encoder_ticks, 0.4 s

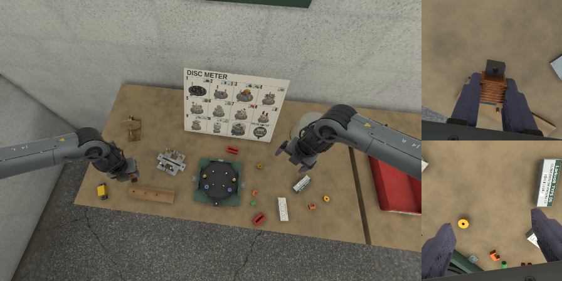R joints 84 44 -109 95 -68 -6 -6, 480 -270 138, 0 0 -100, -56 -83 0, 94. L joints 78 62 -116 108 -56 -16 -26, 364 351 70, 0 0 -100, 39 -92 0, 28. Torso joints 546. Base. Head 7 66. Camera 219 7 836, 40 5 -91, 12 -99 0
3009,2554,813,3125,1277,1983,1979,94,2932,2757,725,3274,1413,1865,1758,28,546,0,0,2048,2128,2799

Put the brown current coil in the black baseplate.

3009,2554,813,3125,1277,1983,1979,94,2902,2607,786,3358,1322,1802,2266,23,546,0,0,2048,2128,2799
